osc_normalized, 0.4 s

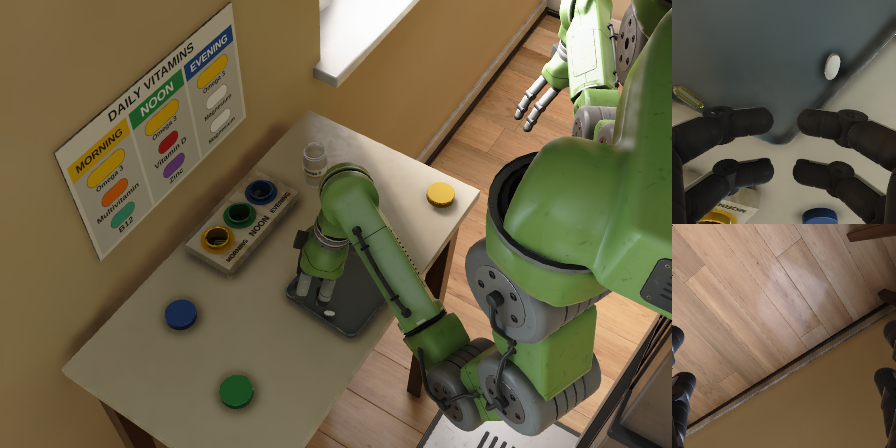R 269 -550 -7, 0 0 -100, 57 82 0, 126, tips 18 -74 147, 18 74 147, -18 74 147, -18 -74 147. L 437 100 43, 22 10 -97, -46 89 -1, 13, tips 18 15 131, 18 -14 131, -18 -14 131, -18 14 130. Base. Camera 17 667 1144, 33 -50 -80, -84 -54 0

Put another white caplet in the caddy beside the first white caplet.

[0.000, 0.000, 0.000, 0.000, 0.000, 0.000, -1.00, 0.000, 0.000, 0.000, 0.000, 0.000, 0.000, 0.000, 0.000, 0.000, 0.000, 0.000, 0.000, -0.143, 0.083, -0.106, 0.004, -0.002, -0.055, 0.79, 0.000, 0.000, 0.000, 0.000, 0.000, 0.000, 0.000, 0.000, 0.000, 0.000, 0.000, 0.000, 0.000, 0.000, 0.000]
